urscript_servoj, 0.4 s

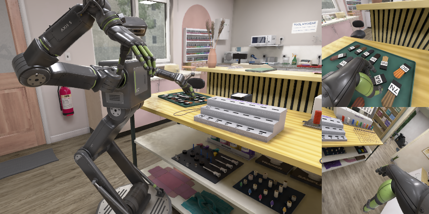R joints 55 109 -8 114 111 -92 20, 287 -423 352, 0 0 -100, 100 0 0, 96, tips 15 -12 123, 21 106 124, 4 106 125, -13 107 122, -28 104 102. L joints 97 119 -114 128 27 -71 137, 284 592 41, 53 9 -84, 18 -98 1, 27, tips 15 -18 124, 15 -76 125, 6 -44 74, -10 -40 66, -21 -39 60. Torso joints 392. Base. Camera 582 -987 421, -34 90 -28, 94 35 -2
servoj([0.9582, 1.9008, -0.1458, 1.9880, 1.9320, -1.6046, 0.3483]) # right
rq_move(0) # right
set_thumb([0.015, -0.012, 0.123]) # right
set_index([0.021, 0.106, 0.124]) # right
set_middle([0.004, 0.106, 0.125]) # right
set_ring([-0.013, 0.107, 0.122]) # right
set_little([-0.028, 0.104, 0.102]) # right
servoj([1.6848, 2.0734, -1.9968, 2.2301, 0.4689, -1.2402, 2.3964]) # left
rq_move(183) # left
set_thumb([0.015, -0.018, 0.124]) # left
set_index([0.015, -0.076, 0.125]) # left
set_middle([0.006, -0.044, 0.074]) # left
set_ring([-0.010, -0.040, 0.066]) # left
set_little([-0.021, -0.039, 0.060]) # left
set_torso([0.392])
set_base([0.000, 0.000, 0.0000])

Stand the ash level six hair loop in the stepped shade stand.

servoj([1.6818, 2.0639, -2.0315, 2.2147, 0.4409, -1.2195, 2.4242]) # left
set_index([0.015, -0.077, 0.125]) # left
set_ring([-0.010, -0.039, 0.066]) # left
set_little([-0.021, -0.039, 0.059]) # left
set_base([0.000, 0.000, 0.0002])
